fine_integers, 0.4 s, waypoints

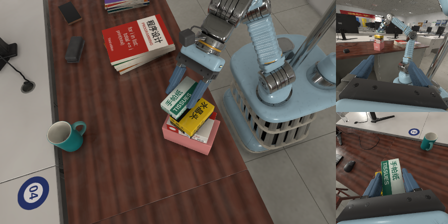R 189 -675 249, 39 -62 -68, -85 -53 -1, 55. L 362 51 228, -44 -89 -8, -88 45 -12, 94. Camera 438 -762 703, -43 9 -90, 30 95 -6
18903,-67471,24932,22520,-12492,9889,5520,36196,5085,22845,8260,-15273,9205,9400

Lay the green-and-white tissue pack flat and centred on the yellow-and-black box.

21235,-65400,22152,22301,-12728,9781,5272,36191,5092,22853,8256,-15279,9220,9400
